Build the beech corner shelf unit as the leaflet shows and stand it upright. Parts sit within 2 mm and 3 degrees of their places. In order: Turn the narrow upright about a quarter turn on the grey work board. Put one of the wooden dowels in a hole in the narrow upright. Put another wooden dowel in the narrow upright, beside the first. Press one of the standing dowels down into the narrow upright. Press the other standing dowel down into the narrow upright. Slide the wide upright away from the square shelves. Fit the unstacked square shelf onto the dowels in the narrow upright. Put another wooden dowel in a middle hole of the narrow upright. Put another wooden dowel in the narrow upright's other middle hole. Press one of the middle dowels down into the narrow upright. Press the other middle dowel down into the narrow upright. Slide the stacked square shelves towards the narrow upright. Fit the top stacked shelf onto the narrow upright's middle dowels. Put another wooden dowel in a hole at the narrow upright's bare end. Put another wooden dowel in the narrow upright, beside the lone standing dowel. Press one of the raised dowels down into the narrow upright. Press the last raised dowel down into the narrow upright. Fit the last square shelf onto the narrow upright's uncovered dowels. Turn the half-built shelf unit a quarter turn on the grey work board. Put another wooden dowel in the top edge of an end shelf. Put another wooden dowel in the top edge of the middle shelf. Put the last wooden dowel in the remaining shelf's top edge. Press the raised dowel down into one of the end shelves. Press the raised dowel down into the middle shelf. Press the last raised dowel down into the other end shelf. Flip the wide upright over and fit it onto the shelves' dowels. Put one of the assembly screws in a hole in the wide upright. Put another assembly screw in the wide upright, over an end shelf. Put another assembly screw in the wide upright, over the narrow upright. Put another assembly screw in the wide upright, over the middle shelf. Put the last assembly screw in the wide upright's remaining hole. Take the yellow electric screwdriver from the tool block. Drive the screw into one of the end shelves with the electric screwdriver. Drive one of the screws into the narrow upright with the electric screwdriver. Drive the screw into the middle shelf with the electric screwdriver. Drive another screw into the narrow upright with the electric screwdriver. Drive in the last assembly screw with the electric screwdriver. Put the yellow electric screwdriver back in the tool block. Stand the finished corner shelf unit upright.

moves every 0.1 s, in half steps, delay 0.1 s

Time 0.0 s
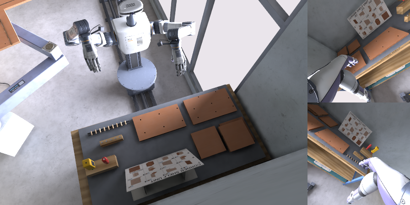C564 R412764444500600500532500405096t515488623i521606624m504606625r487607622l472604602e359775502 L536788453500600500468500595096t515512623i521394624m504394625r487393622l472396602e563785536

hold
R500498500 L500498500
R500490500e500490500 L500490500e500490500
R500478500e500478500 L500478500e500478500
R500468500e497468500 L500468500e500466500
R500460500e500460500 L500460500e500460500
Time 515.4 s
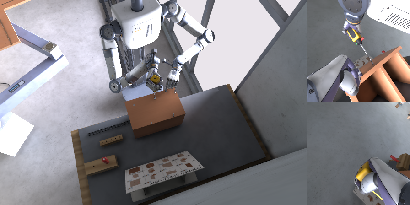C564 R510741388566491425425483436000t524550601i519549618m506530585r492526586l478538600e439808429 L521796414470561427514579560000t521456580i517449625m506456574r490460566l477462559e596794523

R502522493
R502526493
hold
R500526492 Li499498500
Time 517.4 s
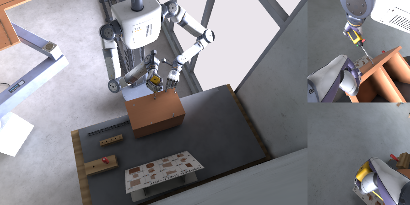C564 R511744388567492426426483435000t524550600i519549618m506530585r492526586l478538600e437809430 L521796414470561427514579560000t521456580i517449625m506456574r490460566l478462559e595794523

hold
R499520493
hold
hold
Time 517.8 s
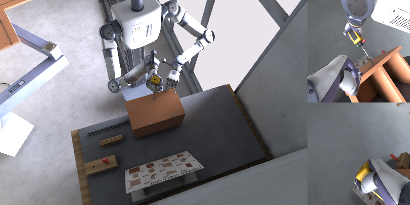C564 R511744388567492426426483435000t524550600i519549618m506530585r492526586l478538600e437809430 L521796414470561427514579560000t521456580i517449625m506456574r490460566l477462559e595794523

R499518493
hold
R497518494
hold
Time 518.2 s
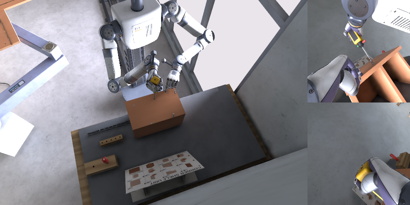C564 R511745388567491427426483435000t524550600i519549618m506530585r492526586l478538600e436810430 L521796414470561427514579560000t521456580i517449625m506456574r490460566l477462559e595794523

hold
R499516493
R499516493
hold
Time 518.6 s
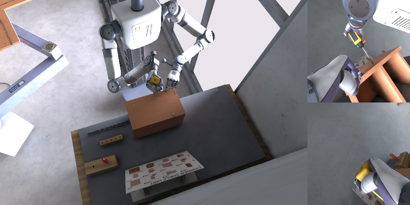C564 R511746388568491427427483434000t524550600i519549618m506530585r492526586l478538600e436810431 L521796414470561427514579560000t521456580i517449625m506456574r490460566l478462559e595794523

R497516494
hold
hold
R499516493
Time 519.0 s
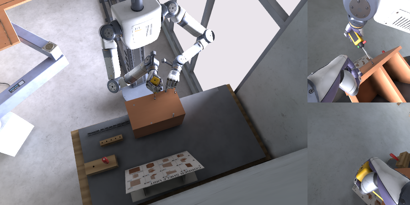C564 R511746388568491427427483434000t524550600i519549618m506530585r492526586l478538600e436810431 L521796414470561427514579560000t521456580i517449625m506456574r490460566l478462559e595794523

hold
hold
R497514494
R497514494
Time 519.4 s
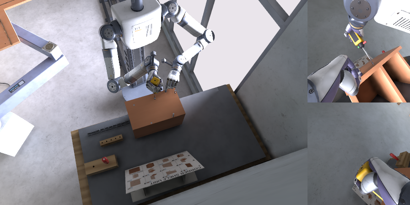C564 R511747388568491427427483434000t524550600i519549618m506530585r492526586l478538600e435810431 L521796414470561427514579560000t521456580i517450625m506456574r490460566l478462559e595794523

hold
R497514494
hold
R497514494
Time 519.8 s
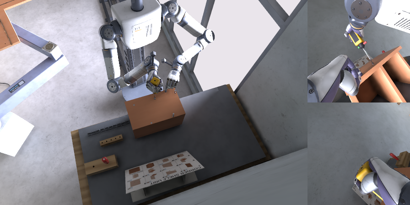C564 R511747388568491427427483434000t524550601i519549618m506530585r492526586l478538600e435811431 L521796414470561427514579560000t521456580i517450625m506456574r490460566l478462559e596794523

hold
hold
R497512494
R499512496
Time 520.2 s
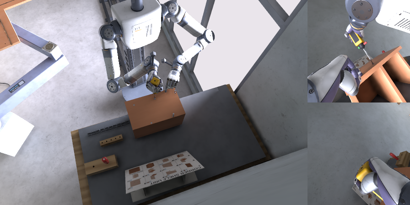C564 R511747388568491427427483434000t524550601i519549618m506530585r492526586l478538600e435811431 L521796414470561427514579560000t521456580i517450625m506456574r490460566l478462559e596794523

R499512496
R497512494
R497512494
R497512494
